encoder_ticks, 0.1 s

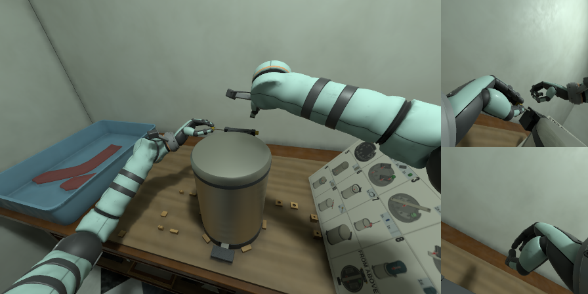R joints 113 26 -74 62 74 -75 103, 699 67 1110, 34 25 -91, 94 -14 31, 0, tips 15 32 91, 16 47 91, 6 36 63. L joints 45 40 -4 84 132 -47 28, 629 190 1083, 1 -100 6, -97 -2 -26, 3, tips 13 -30 104, 20 -44 105, 6 -48 105. Torso joints 196. Base. Camera 184 26 1333, 79 24 -56, 26 -96 -5
3330,2341,1206,2755,2887,1195,3218,0,15,32,91,16,47,91,6,36,63,2558,2502,2007,3006,3555,1510,2362,3,13,-30,104,20,-44,105,6,-48,105,196,0,0,2048

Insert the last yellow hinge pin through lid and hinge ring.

3330,2341,1206,2755,2887,1195,3218,0,15,32,91,16,46,92,5,36,63,2561,2499,2002,3009,3547,1519,2364,0,13,-40,100,19,-41,104,5,-41,102,196,0,0,2048
